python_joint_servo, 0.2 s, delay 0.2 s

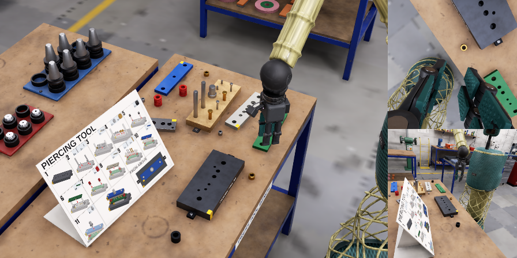R joints 149 11 44 119 -38 -50 46, 551 43 221, -1 1 -100, 29 -96 -1, 30. Torso joints 620. Base. Camera 651 1275 1387, 8 -73 -68, -99 -10 0
arm.servo_j([2.598, 0.193, 0.772, 2.084, -0.657, -0.881, 0.807])
arm.gripper.move(0.030)
torso.move(0.620)
base.move(0.000, 0.000, 0.000)

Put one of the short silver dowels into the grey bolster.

arm.servo_j([2.569, 0.380, 0.666, 2.111, -0.808, -0.934, 0.535])
